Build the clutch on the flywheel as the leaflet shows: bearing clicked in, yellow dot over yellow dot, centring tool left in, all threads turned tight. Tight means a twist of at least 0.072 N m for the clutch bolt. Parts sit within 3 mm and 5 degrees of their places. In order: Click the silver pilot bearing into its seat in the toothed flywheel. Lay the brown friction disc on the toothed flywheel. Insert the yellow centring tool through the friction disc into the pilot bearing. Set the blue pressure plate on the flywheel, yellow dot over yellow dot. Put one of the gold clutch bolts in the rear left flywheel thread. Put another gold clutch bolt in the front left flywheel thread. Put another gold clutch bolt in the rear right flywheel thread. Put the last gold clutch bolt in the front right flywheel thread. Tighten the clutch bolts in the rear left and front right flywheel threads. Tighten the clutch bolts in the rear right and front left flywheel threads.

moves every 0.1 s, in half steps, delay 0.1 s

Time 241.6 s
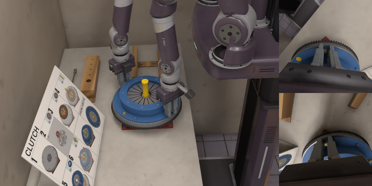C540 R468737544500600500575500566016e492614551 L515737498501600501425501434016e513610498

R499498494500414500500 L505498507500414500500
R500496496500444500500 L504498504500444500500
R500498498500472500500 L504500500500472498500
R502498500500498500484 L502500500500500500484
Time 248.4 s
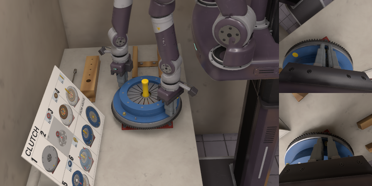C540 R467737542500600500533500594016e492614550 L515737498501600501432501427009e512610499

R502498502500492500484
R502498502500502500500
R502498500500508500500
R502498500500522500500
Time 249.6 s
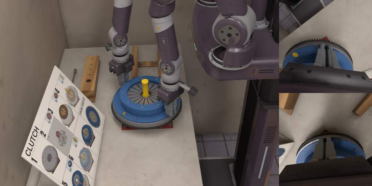C540 R468737544500600500568500573009e492614550 L515737498501600500432501427009e512610499

R504498500500528502500
R506498503500554502500
R506498503500562500500
R506498501500558500500
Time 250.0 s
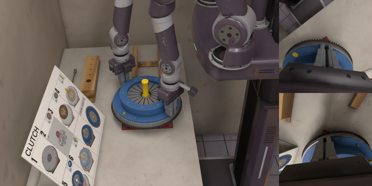C540 R468737544500600500585500553009e492614551 L515737498501600500432501427009e512610499

R506498501500544500500
R504498500500520500510
R500498498500464500507
R496498496500412500500
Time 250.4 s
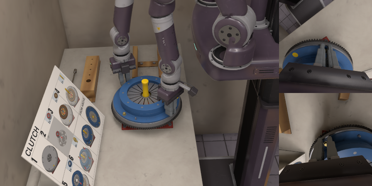C540 R469737544500600500594500533019e492614551 L515737498501600501432501427009e512610499

R495498493500388500500
R497498494500388500500
R498498496500414500500
R500498498500444500500
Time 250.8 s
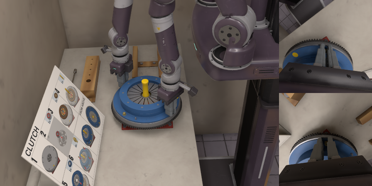C540 R467737543499600501543500590016e492614550 L515737498501600501432501427009e512610499

R502498498500472500500
R502498500500492500484
hold
R502498500498506500500
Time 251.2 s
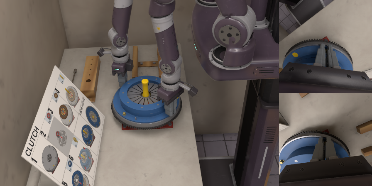C540 R467737543500600501526499597009e492614550 L515737498501600500432501427009e512610499

R502498500498524500500
R502498502500542500500
R502498502500550500500
R504498502500550502500
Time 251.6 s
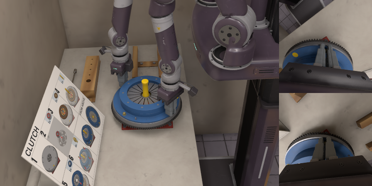C540 R467737543500600500545500589009e492614550 L515737498501600500432501427009e512610499

R504498502500542502500
R502498500500532500500
R502498500500518500500
R502498500500508500500
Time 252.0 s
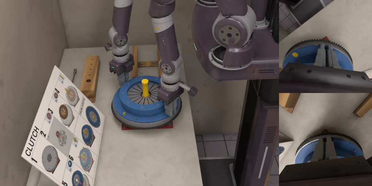C540 R468737543500600500567500574009e492614550 L515737498501600500432501427009e512610499

hold
hold
hold
R500498500500502500510 L502498500500500500510
R500498500500502500508 L502498500500500500508
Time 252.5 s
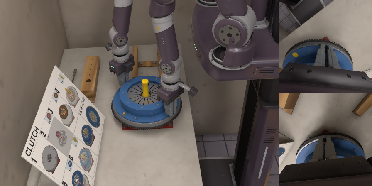C540 R468737543500600500568500573009e492614550 L515737498501600500432501427009e512610499

R502496500 L502496500
R500490502 L504488496
R499480508 L507480491500500500523
R504472522 L502472478
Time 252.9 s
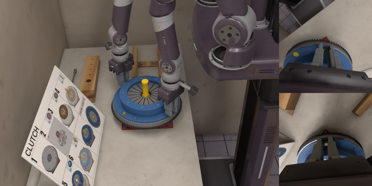C540 R467736544500600500569500573017e492613551 L515736498501600500432501427017e512609499

R512466539500500500523 L492468459
R527464559 L473464439
R545462574 L457462422
R561458582 L442458414
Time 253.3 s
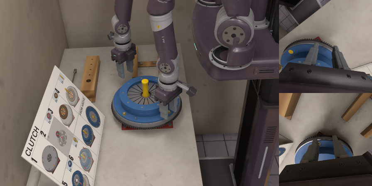C540 R471728554500600500569500573040e493606557 L511729487501600501432501427040e512603489

R569452583 L434452414
R567452575 L435450422
R559456562 L440452434
R544466542 L454464454
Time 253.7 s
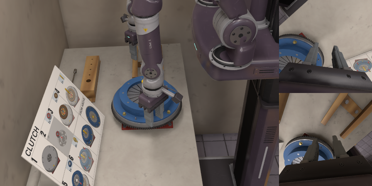C540 R485719570499600500569501573040e500594569 L498719471501600502432502427040e503593472

R528478527 L469476471
R515490513 L483486486
R506496505 L494494495
hold
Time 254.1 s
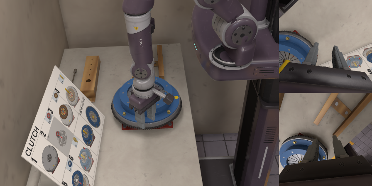C540 R490715575500600500569500573040e504589574 L492715465501600501432501427040e498588466

hold
hold
hold
hold
